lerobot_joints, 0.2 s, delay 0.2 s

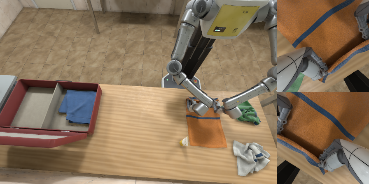R joints 43 23 -61 72 73 -97 51, 473 -120 35, -92 1 -38, 38 -1 -92, 0, tips 17 42 135, 26 55 136, 7 57 135, -11 52 132. L joints 65 21 -100 67 107 -71 51, 475 75 34, -93 1 -38, -38 1 93, 0, tips 17 -42 134, 26 -53 135, 8 -55 136, -11 -51 132. Torso joints 874. Base. Camera 969 -557 1117, -45 -2 -89, -6 100 1
{"right_j1.pos": 42.5, "right_j2.pos": 23.1, "right_j3.pos": -60.6, "right_j4.pos": 71.9, "right_j5.pos": 73.0, "right_j6.pos": -97.0, "right_j7.pos": 51.0, "right_grip.pos": 0, "right_thumb_x.pos": 17.0, "right_thumb_y.pos": 41.9, "right_thumb_z.pos": 135.0, "right_index_x.pos": 25.8, "right_index_y.pos": 55.1, "right_index_z.pos": 136.0, "right_middle_x.pos": 6.7, "right_middle_y.pos": 56.8, "right_middle_z.pos": 134.7, "right_ring_x.pos": -11.1, "right_ring_y.pos": 51.6, "right_ring_z.pos": 131.7, "left_j1.pos": 65.2, "left_j2.pos": 21.0, "left_j3.pos": -99.6, "left_j4.pos": 67.2, "left_j5.pos": 107.0, "left_j6.pos": -71.5, "left_j7.pos": 51.3, "left_grip.pos": 0, "left_thumb_x.pos": 17.1, "left_thumb_y.pos": -41.7, "left_thumb_z.pos": 134.3, "left_index_x.pos": 25.8, "left_index_y.pos": -53.2, "left_index_z.pos": 135.4, "left_middle_x.pos": 7.6, "left_middle_y.pos": -55.1, "left_middle_z.pos": 136.3, "left_ring_x.pos": -11.1, "left_ring_y.pos": -51.0, "left_ring_z.pos": 131.5, "t1.pos": 873.9, "forward.pos": 0.0, "left.pos": 0.0, "turn_left.pos": 0.0}

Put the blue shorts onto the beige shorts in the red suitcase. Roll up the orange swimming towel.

{"right_j1.pos": 43.0, "right_j2.pos": 22.5, "right_j3.pos": -60.7, "right_j4.pos": 70.1, "right_j5.pos": 73.5, "right_j6.pos": -97.2, "right_j7.pos": 50.1, "right_grip.pos": 22, "right_thumb_x.pos": 15.1, "right_thumb_y.pos": 30.1, "right_thumb_z.pos": 133.4, "right_index_x.pos": 24.4, "right_index_y.pos": 71.5, "right_index_z.pos": 134.8, "right_middle_x.pos": 6.2, "right_middle_y.pos": 71.3, "right_middle_z.pos": 134.9, "right_ring_x.pos": -11.1, "right_ring_y.pos": 66.8, "right_ring_z.pos": 130.5, "left_j1.pos": 65.1, "left_j2.pos": 20.5, "left_j3.pos": -99.3, "left_j4.pos": 65.8, "left_j5.pos": 107.4, "left_j6.pos": -72.1, "left_j7.pos": 50.4, "left_grip.pos": 22, "left_thumb_x.pos": 15.2, "left_thumb_y.pos": -30.4, "left_thumb_z.pos": 133.8, "left_index_x.pos": 25.1, "left_index_y.pos": -73.6, "left_index_z.pos": 136.1, "left_middle_x.pos": 6.1, "left_middle_y.pos": -70.8, "left_middle_z.pos": 134.6, "left_ring_x.pos": -11.2, "left_ring_y.pos": -65.8, "left_ring_z.pos": 130.3, "t1.pos": 873.4, "forward.pos": 0.0, "left.pos": -0.1, "turn_left.pos": 0.0}
